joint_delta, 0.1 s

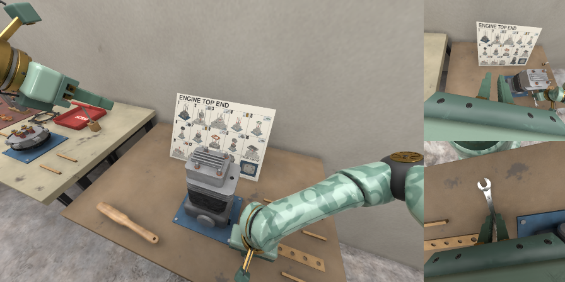R joints 86 29 -116 127 84 -86 147, 312 -103 12, 0 0 -100, 29 96 0, 10. L joints 100 70 -58 125 -115 88 -2, 492 236 405, 59 -40 -70, -57 -82 0, 15. Torso joints 266. Base. Head 0 41. Camera 180 0 568, 75 0 -66, 0 -100 0

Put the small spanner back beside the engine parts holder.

R500500499501497499503490 B500500500
